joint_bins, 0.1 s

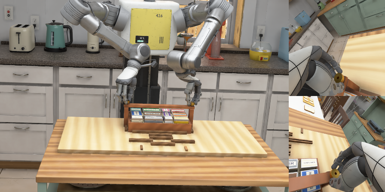R joints 91 49 -113 134 53 -90 158, 534 -176 141, 0 0 -100, 69 -72 0, 20, tips 16 32 135, 26 69 135, 7 68 136, -11 47 60. L joints 103 25 -127 73 -56 85 -5, 569 117 140, 0 0 -100, 59 -80 0, 20, tips 15 -31 133, 26 -68 135, 6 -68 135, -11 -47 60. Torso joints 828. Base. Camera 2474 -484 715, -94 19 -27, 18 98 5

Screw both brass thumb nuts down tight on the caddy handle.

130 135 118 132 104 143 106 51 128 127 128 128 129 128 128 128 128 128 128 128 124 132 129 122 142 130 147 52 128 128 128 128 127 128 128 127 128 128 128 128 128 128 128 128
